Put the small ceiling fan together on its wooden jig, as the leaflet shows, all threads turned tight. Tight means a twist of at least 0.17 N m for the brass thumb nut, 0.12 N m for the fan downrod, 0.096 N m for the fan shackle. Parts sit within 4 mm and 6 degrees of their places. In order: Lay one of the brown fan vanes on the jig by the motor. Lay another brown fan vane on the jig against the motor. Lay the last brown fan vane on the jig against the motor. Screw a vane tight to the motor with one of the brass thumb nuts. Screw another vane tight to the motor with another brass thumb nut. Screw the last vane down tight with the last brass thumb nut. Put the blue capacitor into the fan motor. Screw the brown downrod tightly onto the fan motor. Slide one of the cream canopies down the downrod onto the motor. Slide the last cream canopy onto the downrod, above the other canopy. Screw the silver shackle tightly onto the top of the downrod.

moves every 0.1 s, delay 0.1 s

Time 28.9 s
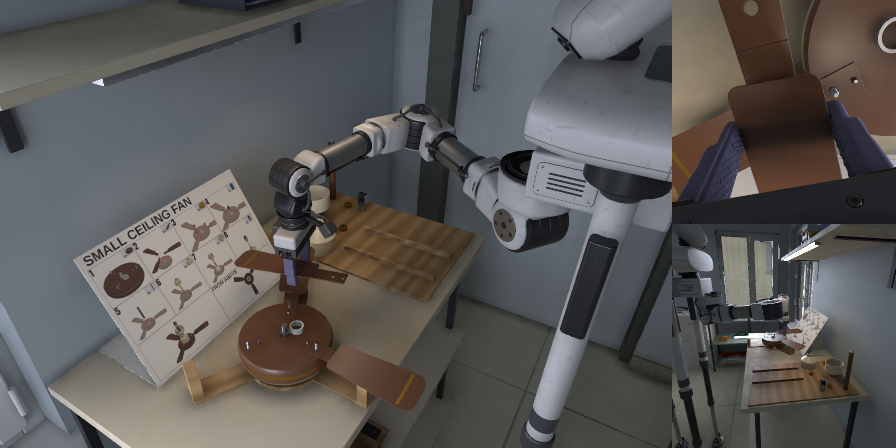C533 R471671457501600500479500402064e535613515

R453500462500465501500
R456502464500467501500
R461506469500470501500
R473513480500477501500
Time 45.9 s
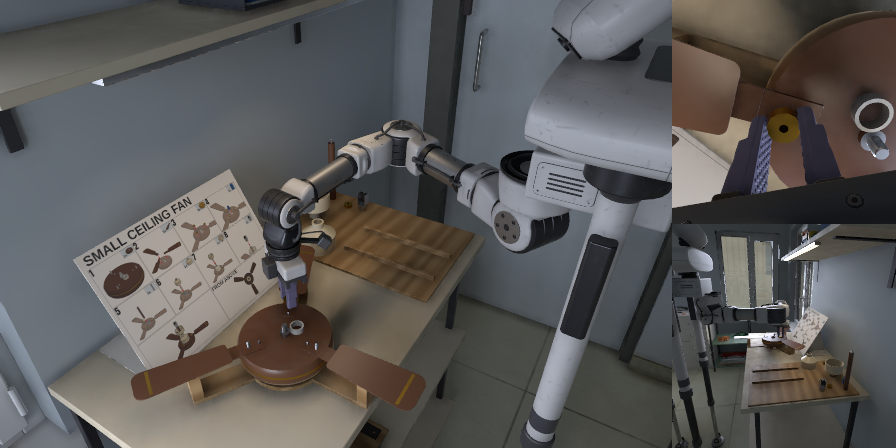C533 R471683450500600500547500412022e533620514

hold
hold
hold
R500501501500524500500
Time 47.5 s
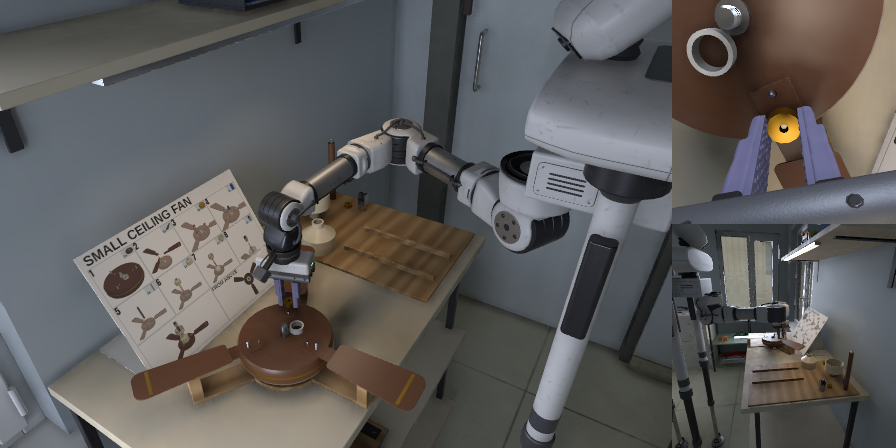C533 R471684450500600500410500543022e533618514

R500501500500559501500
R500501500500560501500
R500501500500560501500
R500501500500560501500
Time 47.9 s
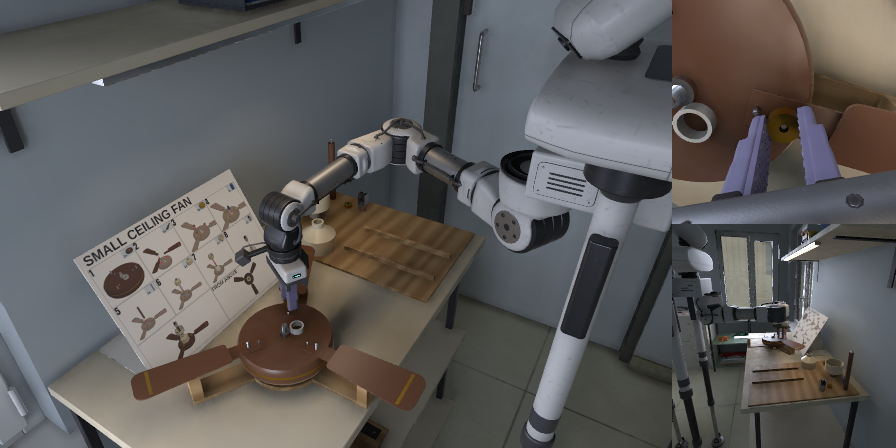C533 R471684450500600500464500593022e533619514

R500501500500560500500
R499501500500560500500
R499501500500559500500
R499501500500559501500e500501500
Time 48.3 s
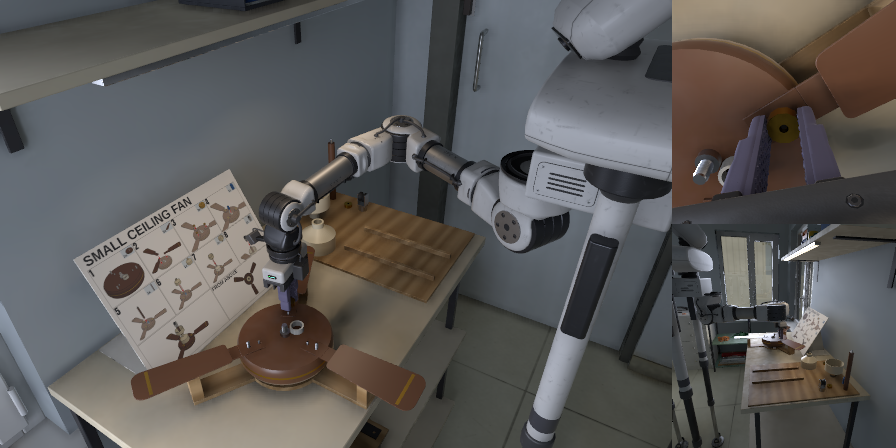C533 R471684450500600500548500588022e533617514

R499501500500560501500
R499501500500560500500
R499501501500560500500
R499501501500560501500
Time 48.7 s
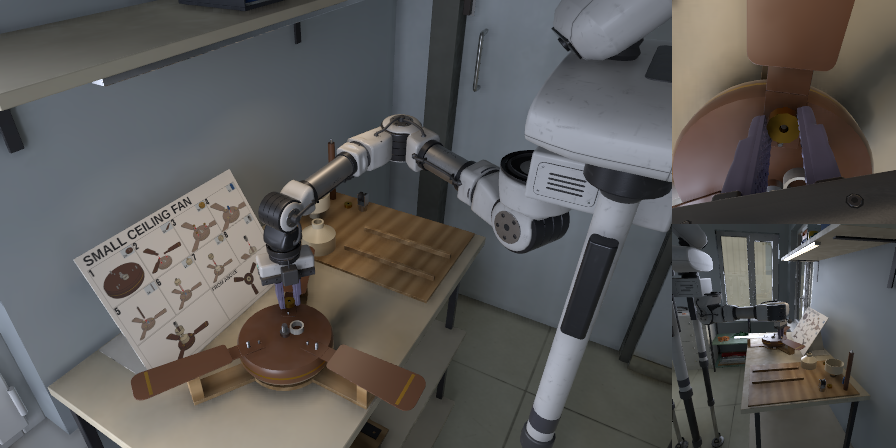C533 R471684450500600500598500521022e533617514

R499501501500556501510
R499501501500536500508
R499501501500514500500
hold
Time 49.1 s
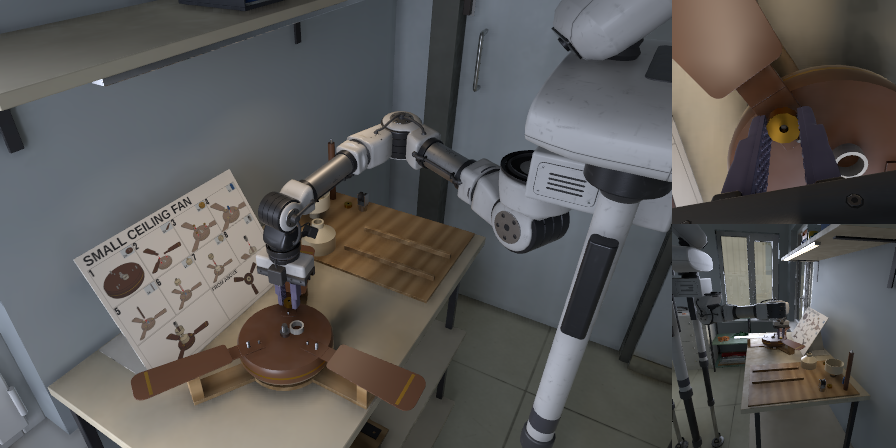C533 R471684450501600500591499458022e533615513

R500501500
hold
hold
hold
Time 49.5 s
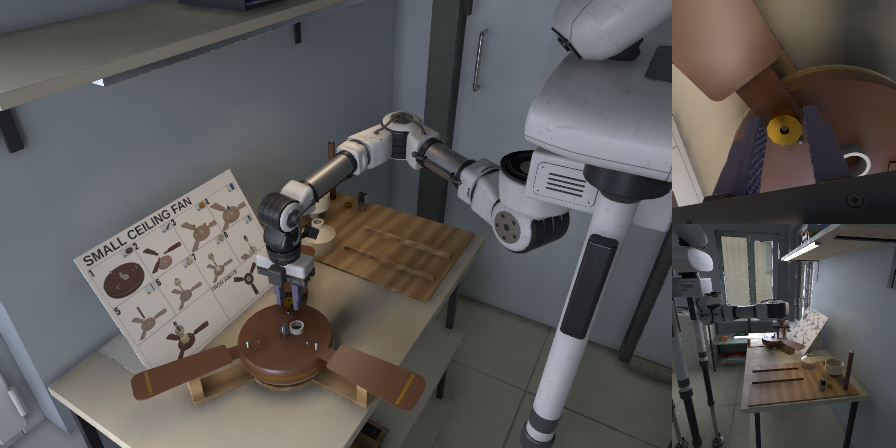C533 R471684450500600500591500458030e533615514

R500500500500475500500
R500499500501451500500
R500499500500440500500
R500499500500439500500e501505501
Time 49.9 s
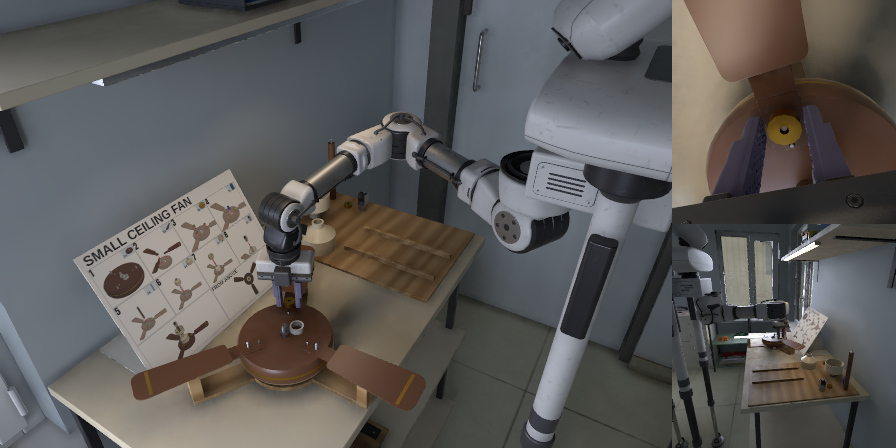C533 R471684450500600500599500513030e533615514

R500500500500439500500
R500500500500439499500
R500500500501439499500
R500500500500439500500
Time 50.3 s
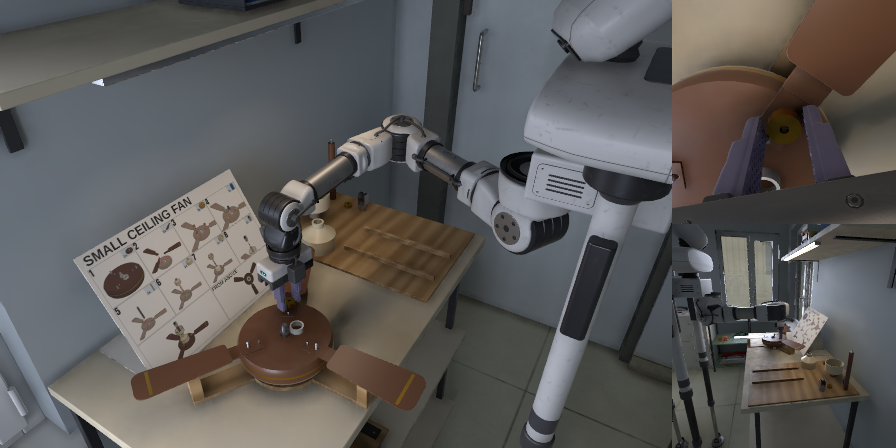C533 R471684450500600500562500578030e533617514

R501500500500439500500
R500500500500439500500
R500500500500439499500
R500500500500439499500
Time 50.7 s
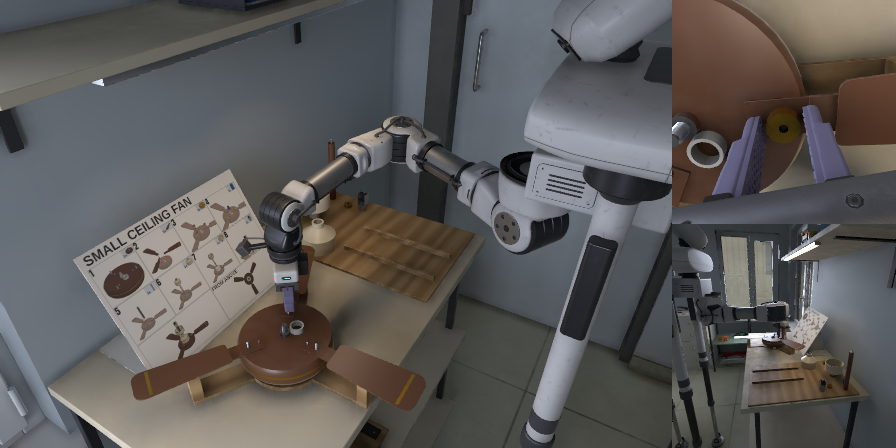C533 R471684450500600500479500598030e533617514

R500499500500439500500e501504501
R500499500500439500500
R500500500500439500500
R500500500500439499500
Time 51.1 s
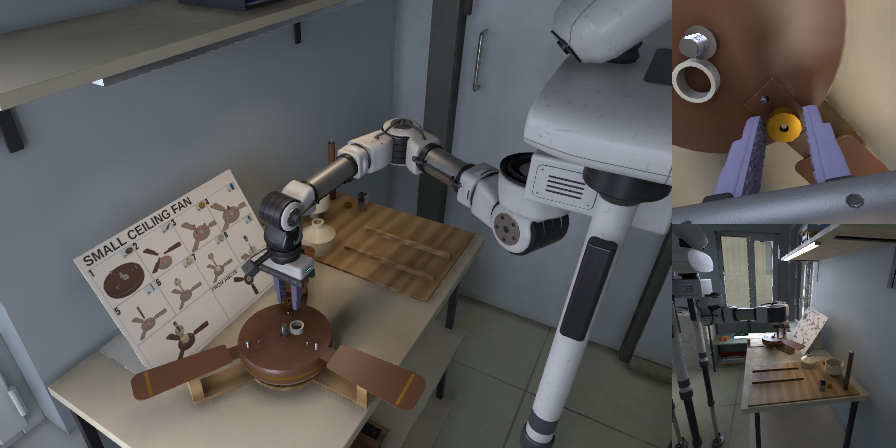C533 R471684450500600500406500535030e533619514

R500500500500439499500
R500500500500439500500
R500500500500439500500
R500500500500439500500
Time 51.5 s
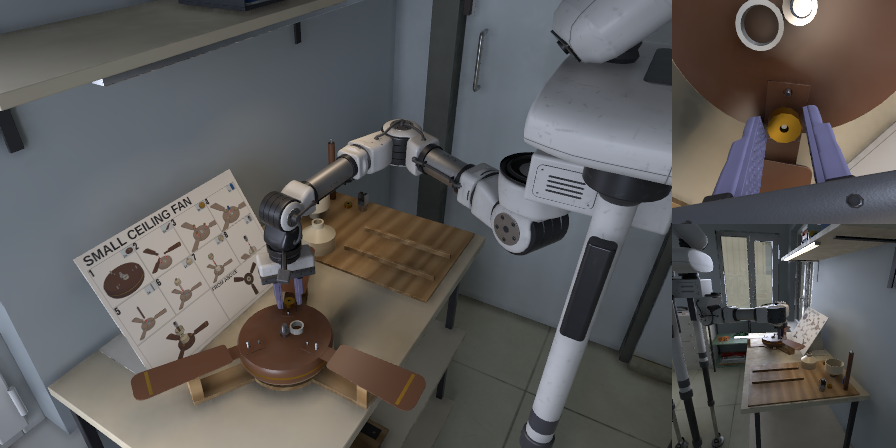C533 R471684450500600500408500460030e533619514

R500500500500439499500
R500501500501439499500
R500500500500439500500
R500500500500439500500
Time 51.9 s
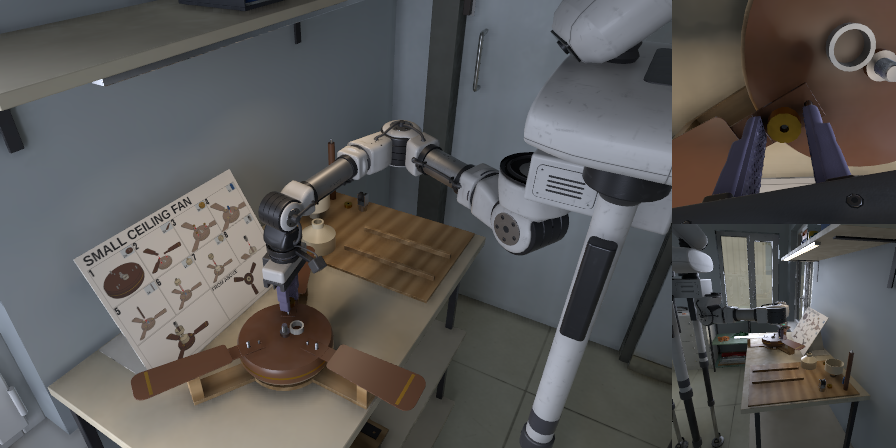C533 R471684450500600500473500404030e533620514

R500500500500439500500
R500500500500443499470
R500500500500463499500
hold
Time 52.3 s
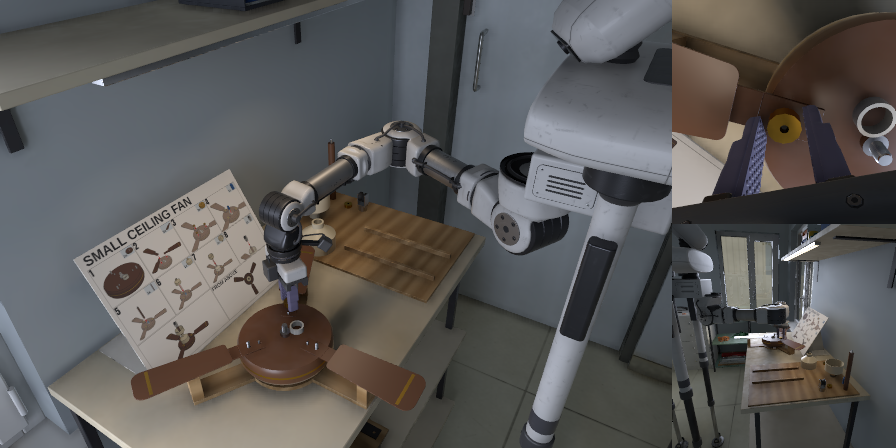C533 R471684450500600500553500415030e533620514

hold
hold
hold
hold
hold
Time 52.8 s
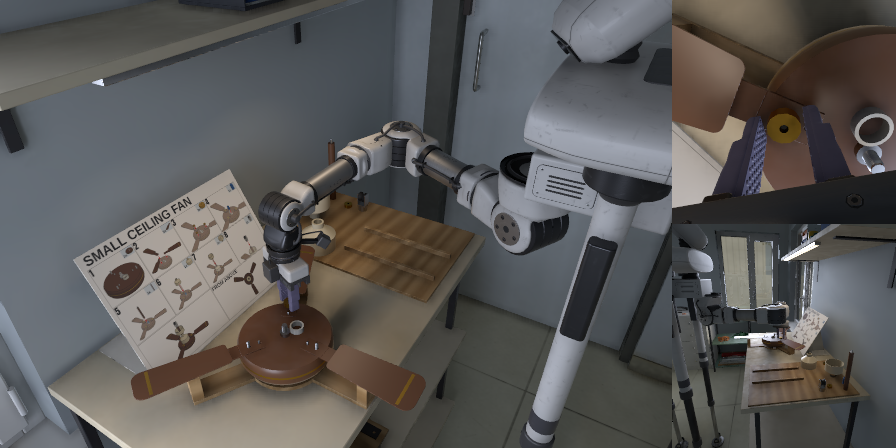C533 R471684450500600500557500418028e533620514

hold
hold
R500500500500524501500e501502501
R500500500500549501500
R500500500500560500500
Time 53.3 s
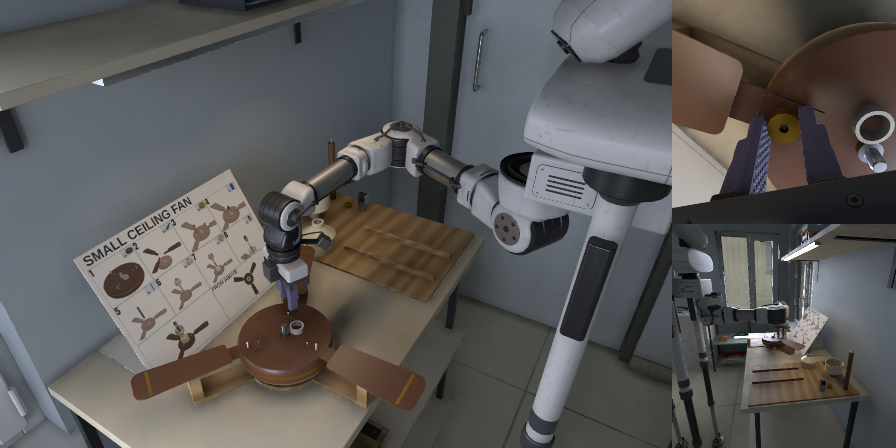C533 R471684450500600500547500412024e533621514

R500500500500560500500
R500500500500561501500e500500500
R500500500500561501500
R500500500500561500500
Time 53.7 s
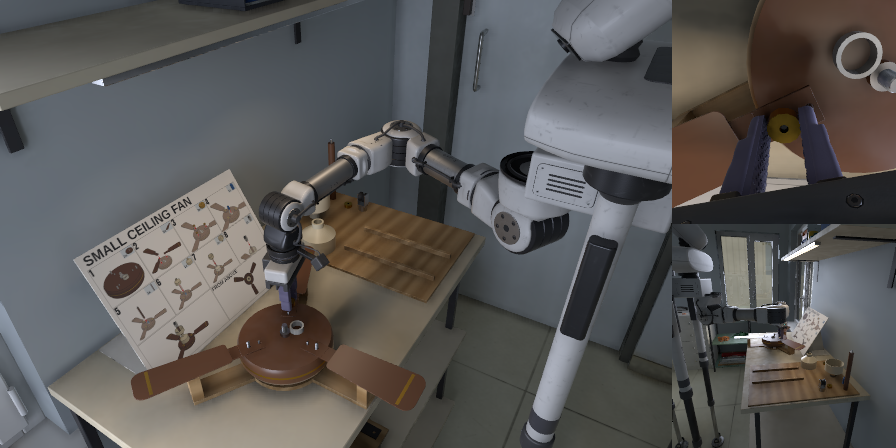C533 R471684450500600500462500407024e533620514

R500500501500561500500
R500500501500561501500
R500500501500561501500e500501500
R500500500500561501500
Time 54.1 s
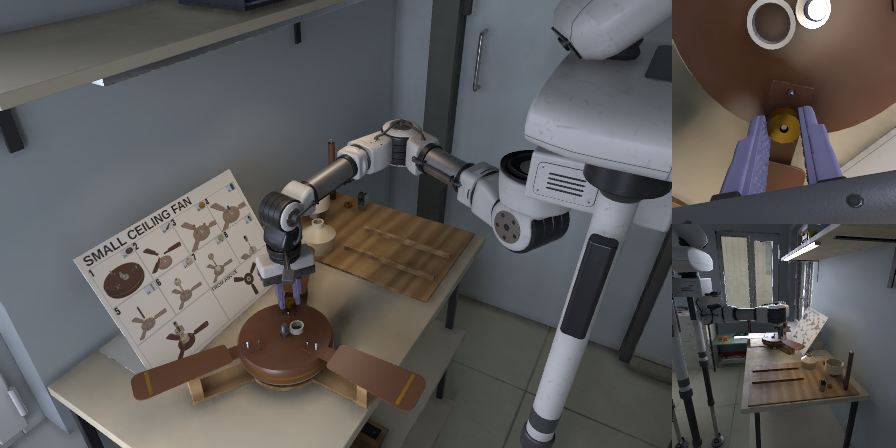C533 R471684450500600500404500471024e533619514

R500500500500561501500
R500500501500561501500
R500500501500561501500
R500500501500561501500
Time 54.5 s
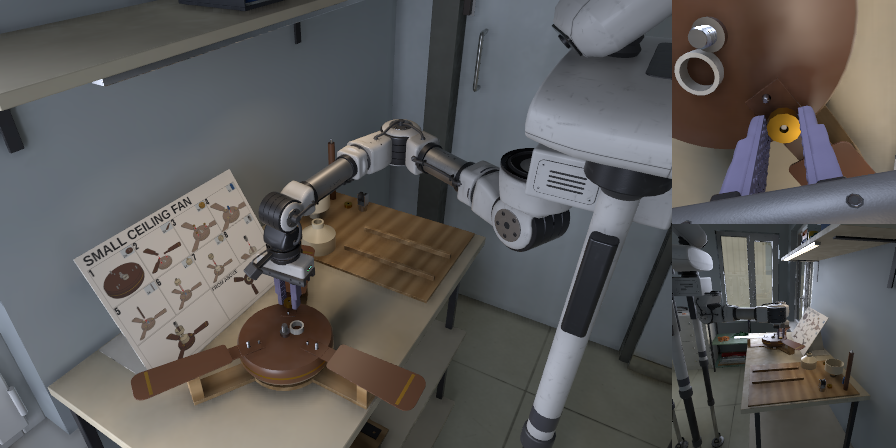C533 R471684450500600500417500555024e533619514

R500500501500561501500
R500499500500562500500
R501499500500562500500
R501499500500561500500
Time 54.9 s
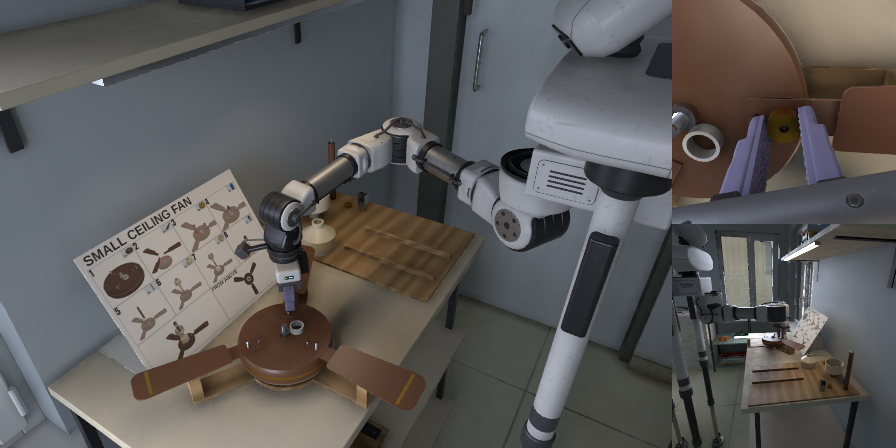C533 R471684450500600500490500600024e533618514

R500499500500561500500
R500499500500561500500e499500499
R500499500500561500500
R500499500500561501500
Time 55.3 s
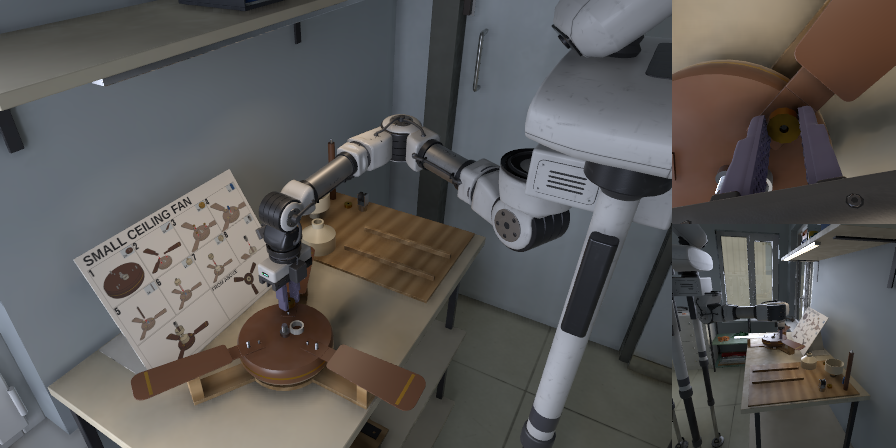C533 R471684450500600500571500570024e533617514

R500499500500561501500
R500499500500561500500
R500499500500557500510
R500499500500536501506
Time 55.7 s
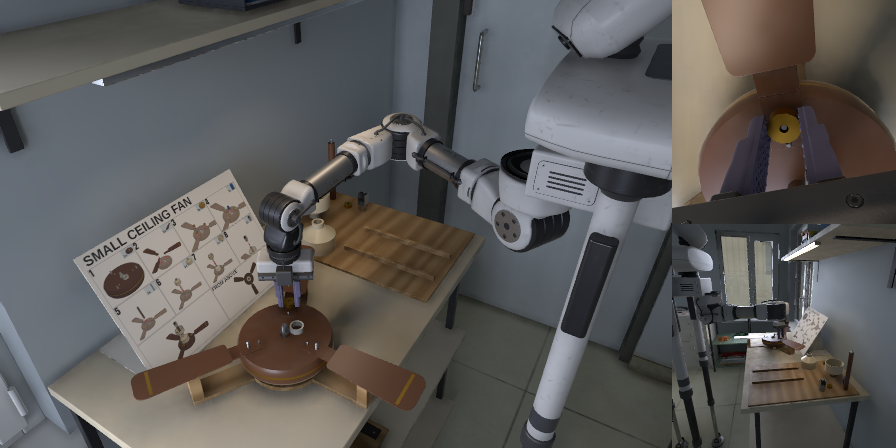C533 R471684450500600500599500490024e533615514

R500499500500514500500
hold
R500500500500500500500
hold
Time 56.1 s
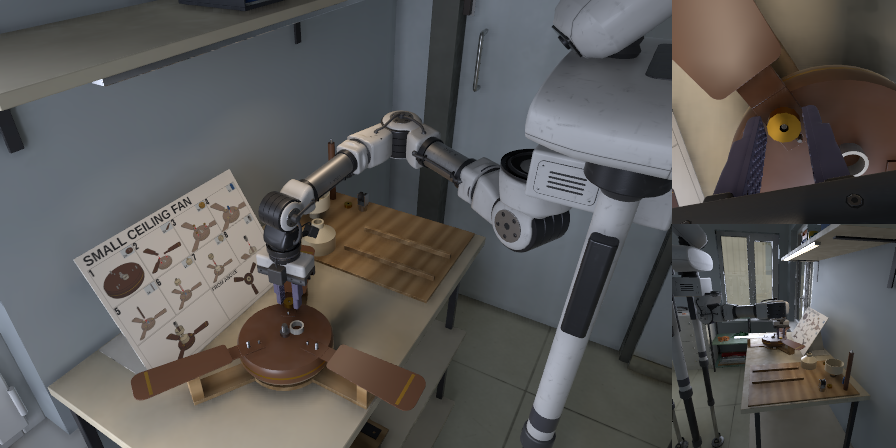C533 R471684450500600500591500458030e533614514

hold
R500500500500475500500
R500500500500451500500
R500500500500440499500e500508501
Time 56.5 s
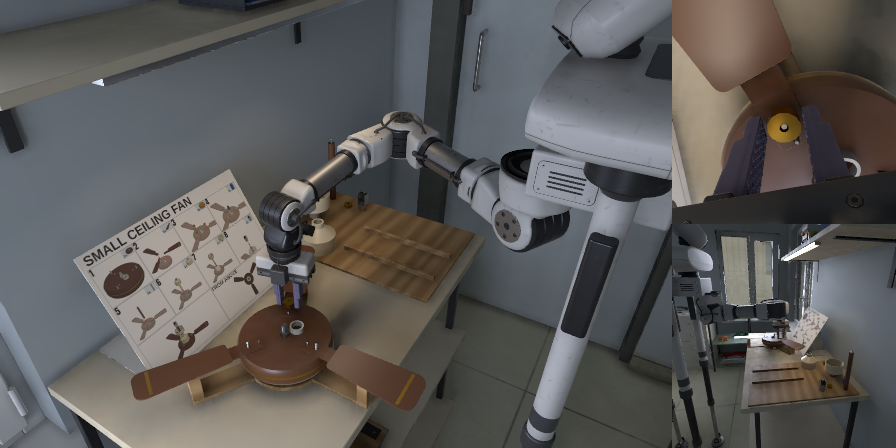C533 R471684450500600500600500491030e533615514

R500500500500439499500
R500501500500439500500
R500500500500439500500
R500500500500439500500
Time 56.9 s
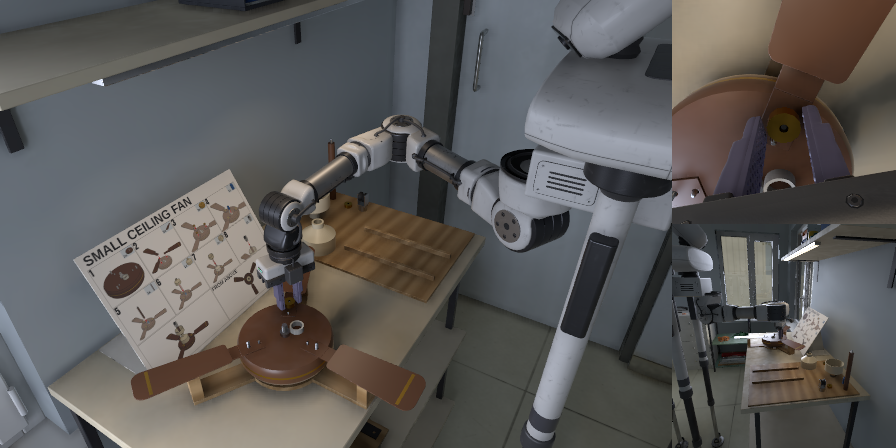C533 R471684450500600500577500563030e533617514

R500500500500439500500
R500500500500439500500
R500500500501439500500
R500500500501439500500e500504500
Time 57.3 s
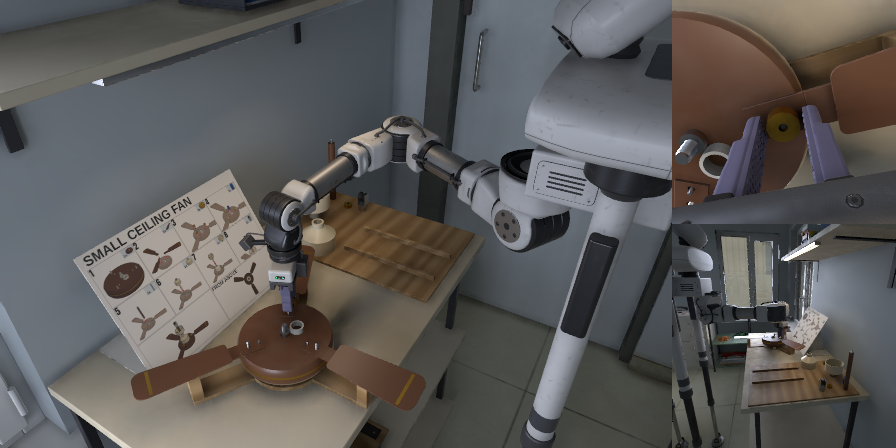C533 R471684450500600500500500600030e534617514

R500500500500439499500
R500500500500439499500
R500499500500439500500
R501500500500439500500
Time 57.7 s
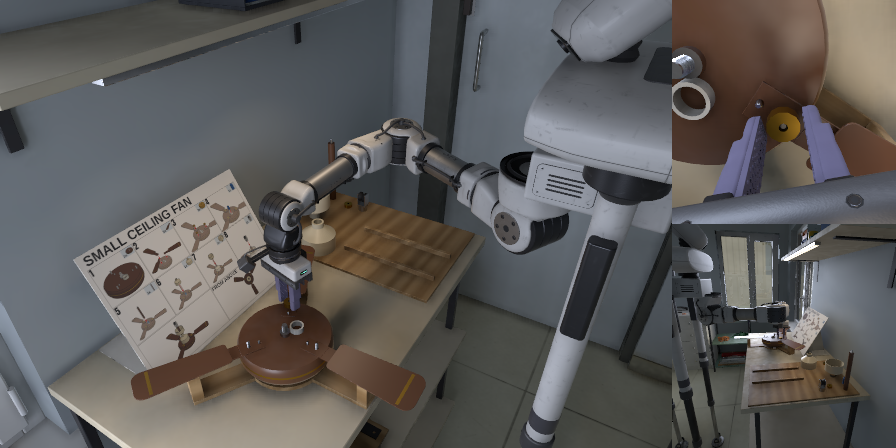C533 R471684450500600500423500563030e533619514

R500500500500439499500
R500501500500439499500
R500500500500439500500
R500500500500439500500
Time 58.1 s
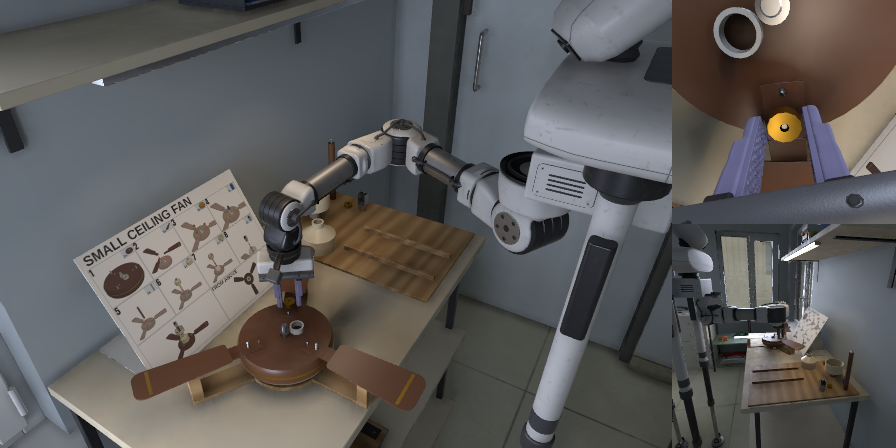C533 R471684450500600500402500480030e533619514

R500500500500439500500
R500501500500439499500
R500500500501439499500
R500500500500439500500e500503500
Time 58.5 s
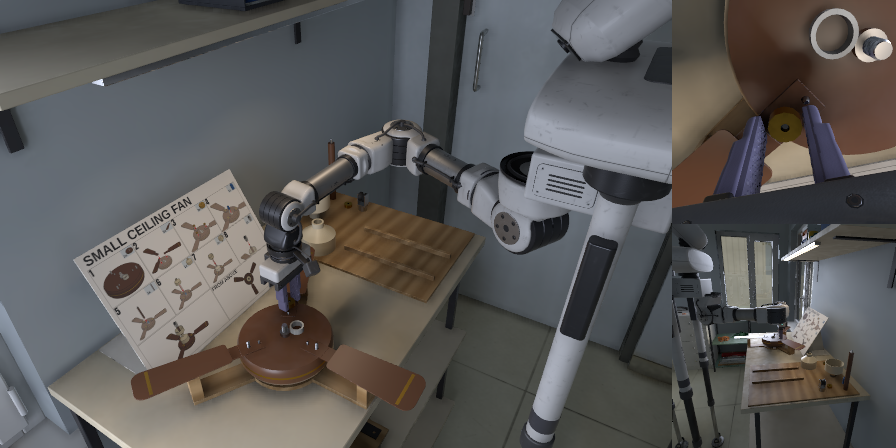C533 R471684450500600500453500412030e534620514

R500500500500439500500
R500500500500439500500
R500499499500442500470
R500500500500463499500
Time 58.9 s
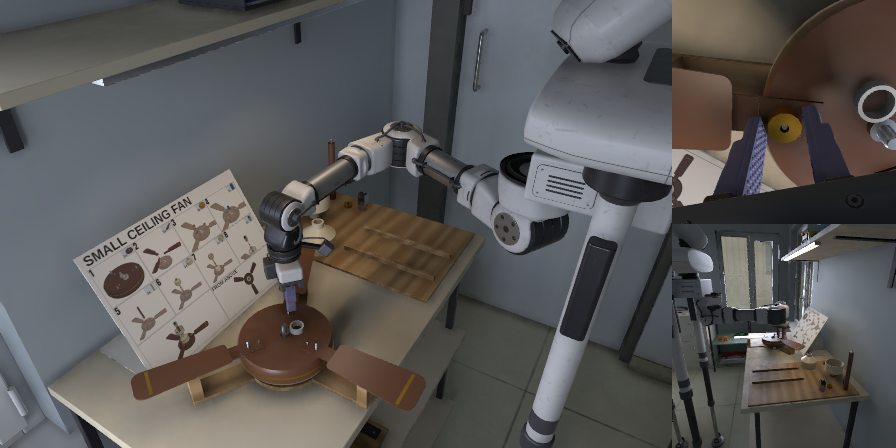C533 R471684450500600500539500408030e534620514

hold
R500500500500498500500
R500500500
hold
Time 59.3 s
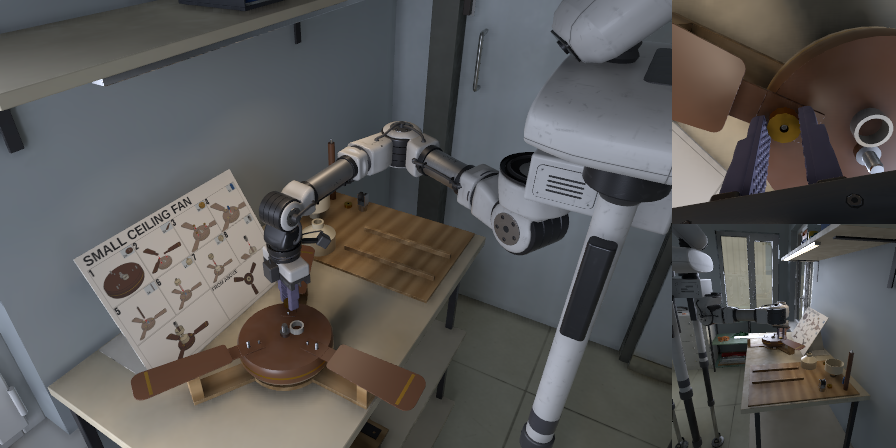C533 R471684450500600500558500419024e534621514

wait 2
R500500500500525500500
R500500500500549500500e499500499
R500500500500560501500
R500500500500561501500
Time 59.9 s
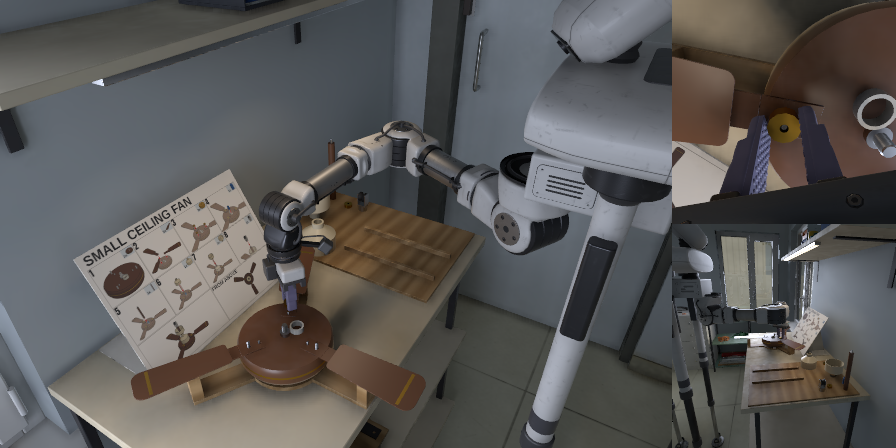C533 R471684450500600500527500404024e533620514

R500500500500561500500e500499500
R500500500500561500500
R500500500500561500500e500500500
R500500501500561500500
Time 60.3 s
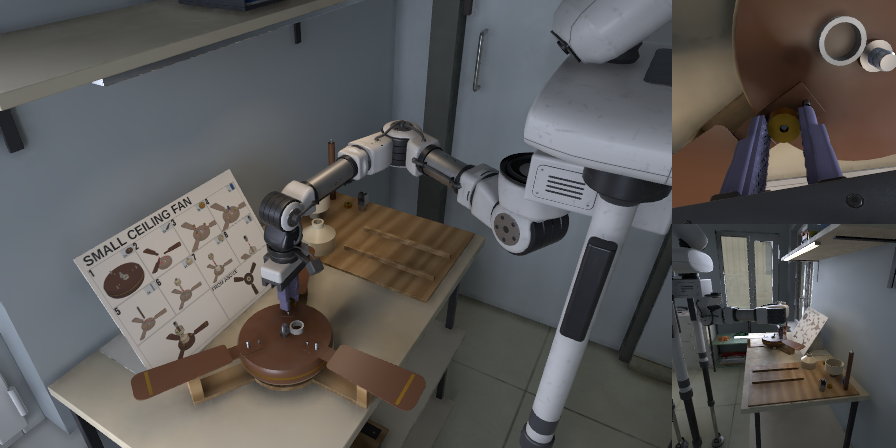C533 R471684450500600500443500418024e533620514

R500500501500561500500
R500500501500562501500e500499500
R500500501500562501500
R500500501500561501500
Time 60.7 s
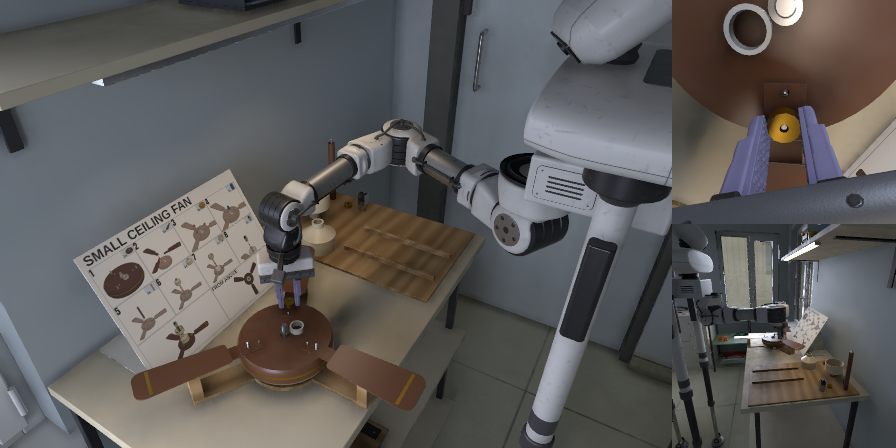C533 R471684450500600500400500492024e533619514

R500500501500561501500
R500500501500561500500e500499500
R501500501501561500500
R501500501501561500500
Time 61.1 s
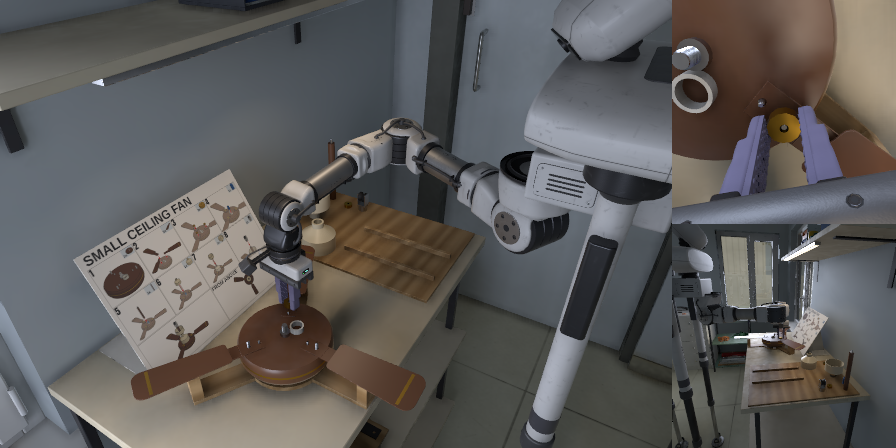C533 R471684450500600500439500579024e533618514

R501500501500562500500
R501499501500562500500e500500500
R501499500500561500500
R501499500500561500500
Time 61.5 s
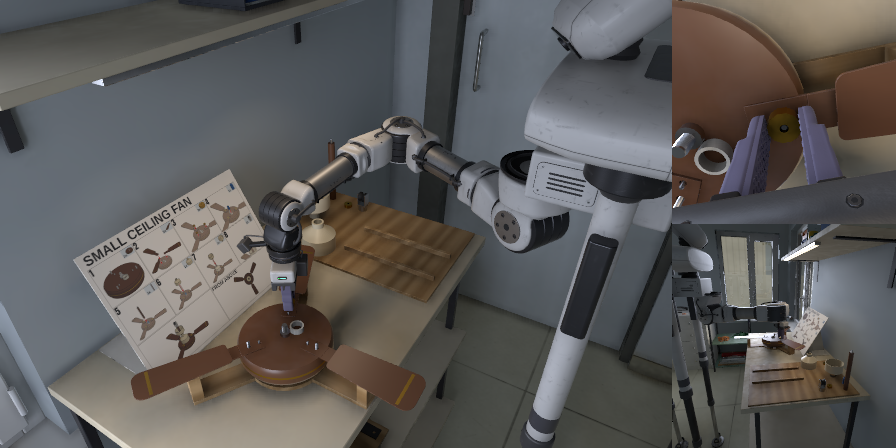C533 R471684450500600500513500599024e533618514

R501499500500561500500
R501499500500561500500
R501499500500561501500
R500499500500561501500
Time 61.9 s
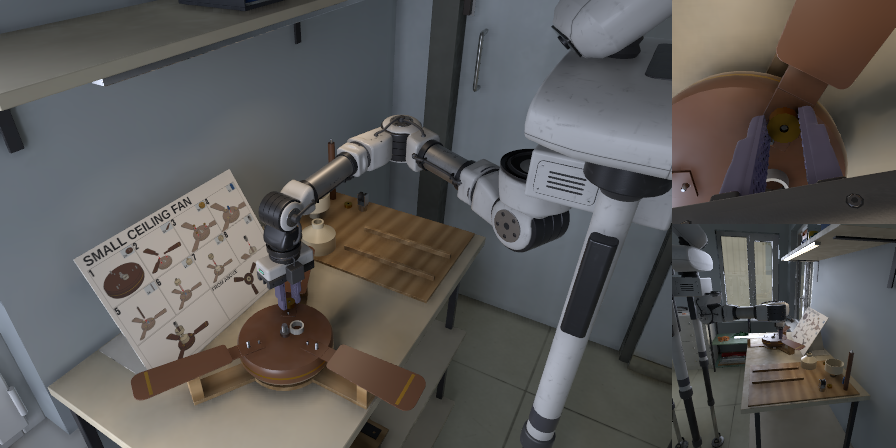C533 R471684450500600500585500553024e533617514

R500499500500561500500
R500499500500557500510e499500499
R500499500500537500506
R500499500500515500500
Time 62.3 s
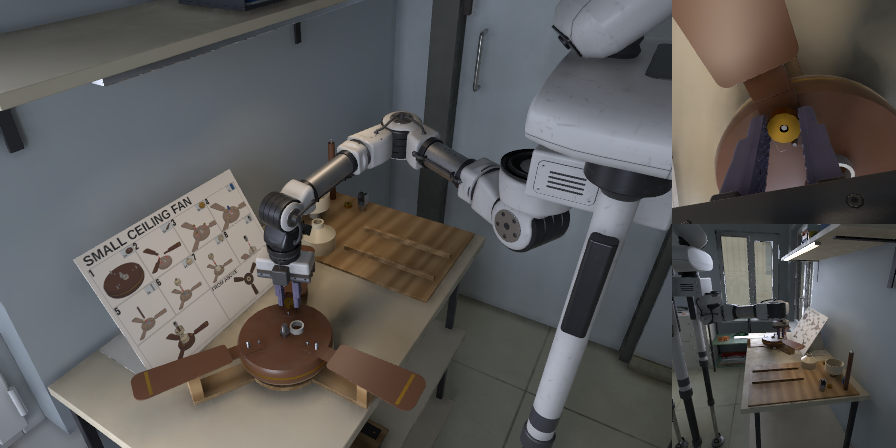C533 R471684450500600500595500470024e533615514

hold
hold
hold
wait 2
R500500500500475500500
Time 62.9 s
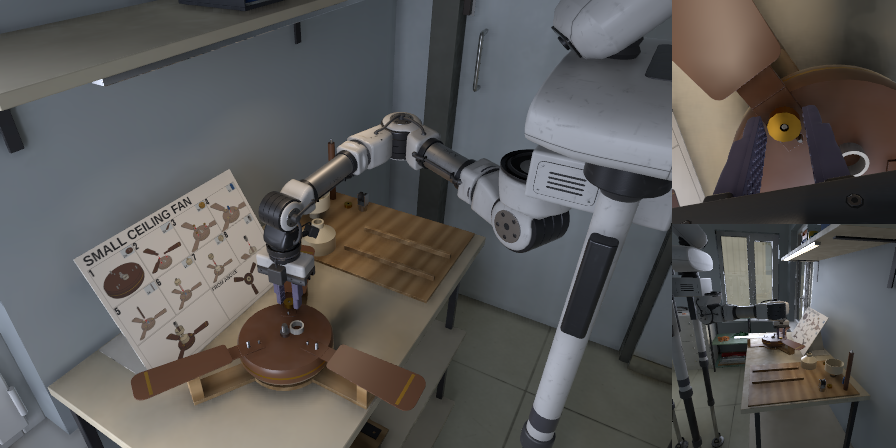C533 R471684450500600500591500458030e533615514

R500500500500450500500
R500500500500440500500
R500500500500439500500
R500500500500439500500
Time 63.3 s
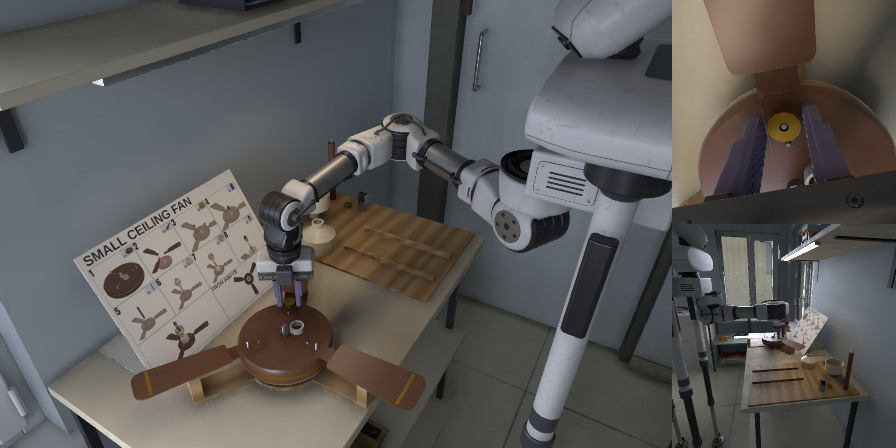C533 R471684450500600500599500513030e533616514

R500500500500439500500
R500500500501439499500e499506500
R500500500501439499500
R500500499500439500500
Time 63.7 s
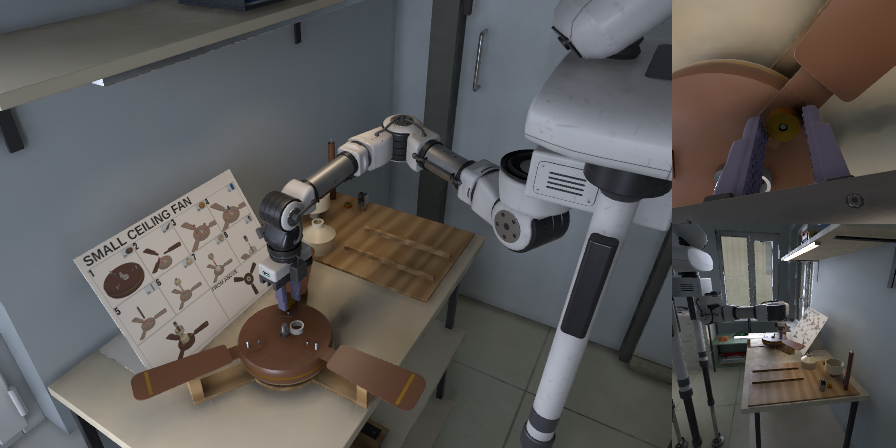C533 R471683450500600500553500585030e533617514

R500500500500439500500
R500500500500439500500
R500500500500439499500
R500500500500439499500
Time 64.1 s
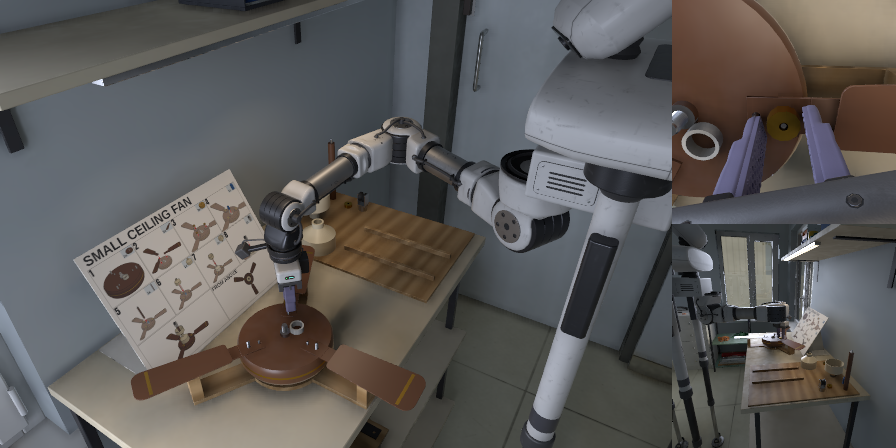C533 R471684450500600500468500595030e533618514

R500500500500439500500
R500500500500439500500e501505501
R500500500500439500500
R500500500500439499500
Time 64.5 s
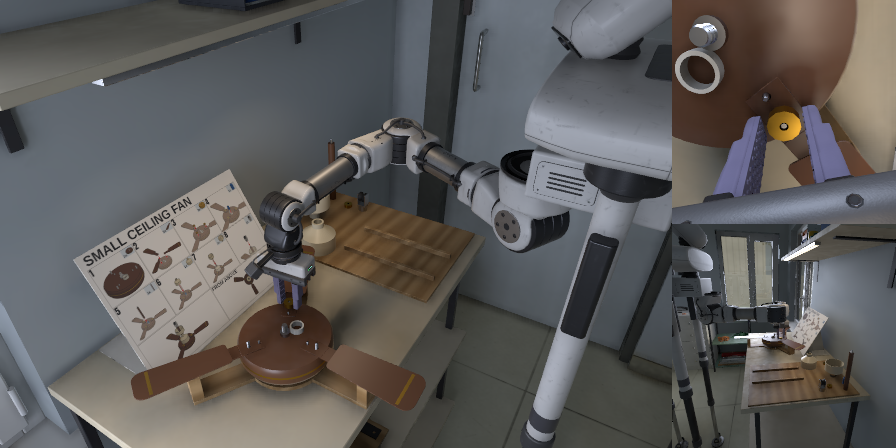C533 R471683450500600500406500535030e534619514

R500500500500439499500
R500500500500439499500
R500501500500439500500
R500500500500439500500
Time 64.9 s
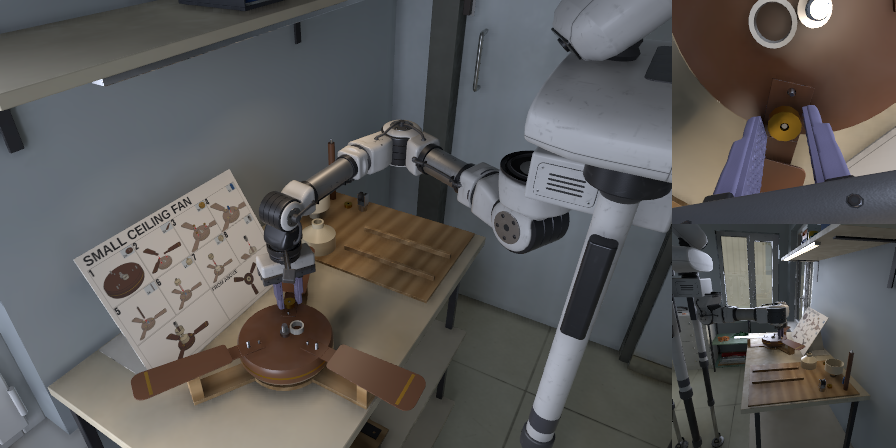C533 R471683450500600500420500440030e533620514

R500500500500439500500
R500500500500439500500
R500500500501439500500
R500500500501439500500e499503499
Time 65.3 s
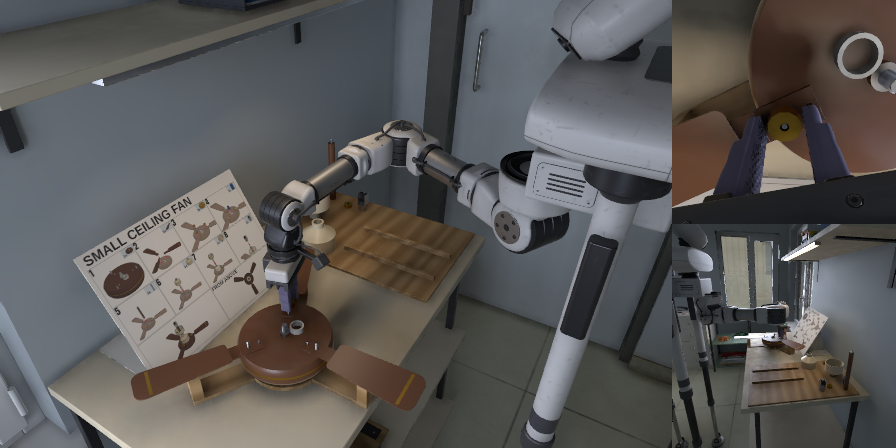C533 R471684450500600500484500401030e534620514

R500500500500443499470
R500500500500463499500
hold
hold
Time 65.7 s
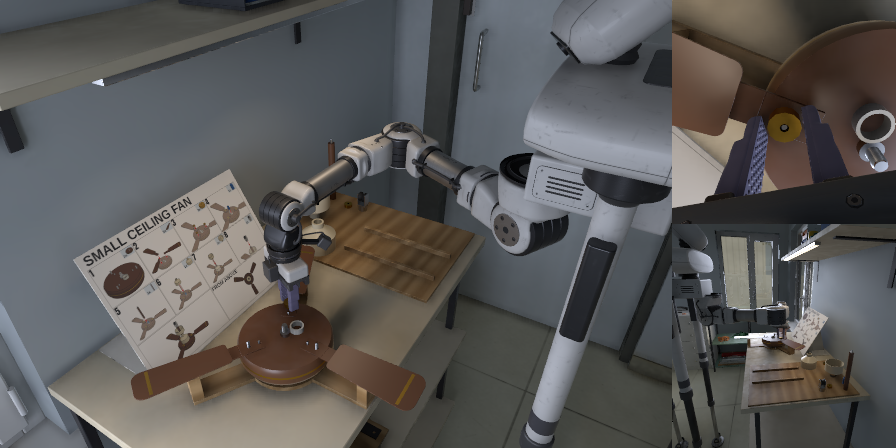C533 R471684450500600500556500417024e534621514

R500500500500500500500
hold
hold
R500500500500525500500
R500500500500549500500
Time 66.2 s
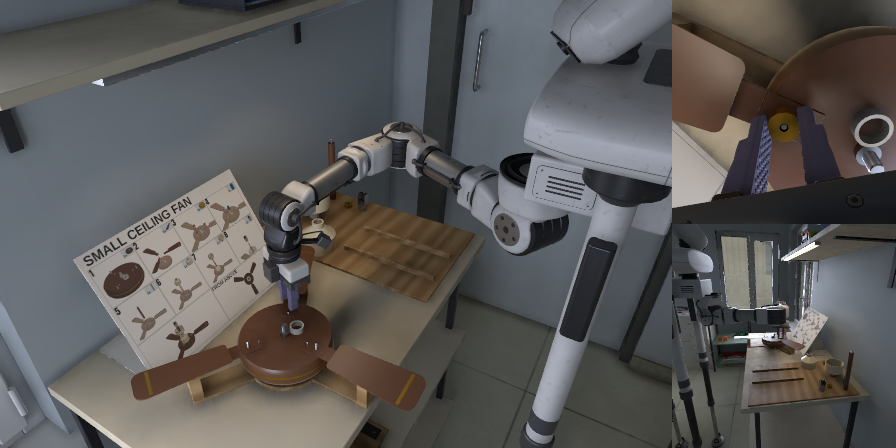C533 R471684450500600500555500417022e533621514

R500500500500560501500
R500500500500561501500
R500500500500561501500
R500500500500561500500e500499500
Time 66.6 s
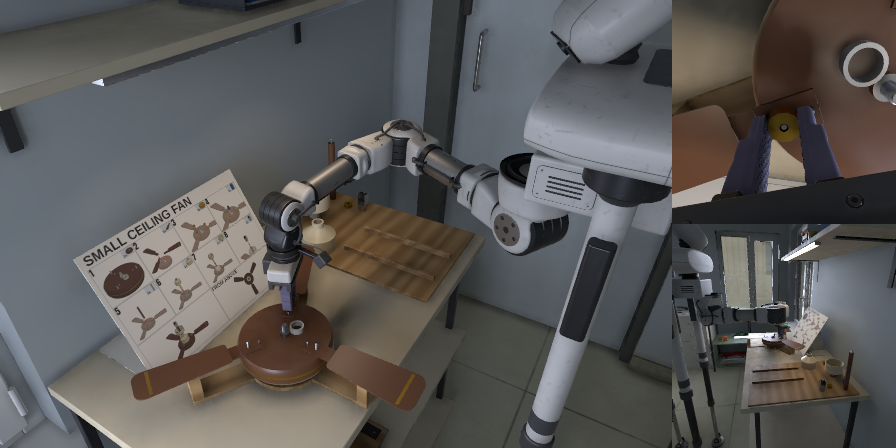C533 R471684450500600500462500407022e533619514

R500500500500561501500
R500500500500561501500
R500500500500561501500
R500500500500561501500
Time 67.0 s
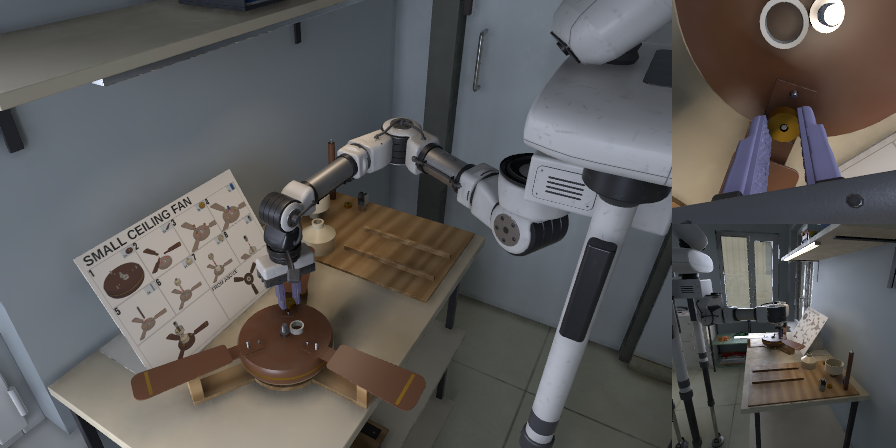C533 R471684450500600500408500460022e533618514

R500500500500561501500e501500501
R500499500500561501500
R500499500500561501500
R500499500500562501500
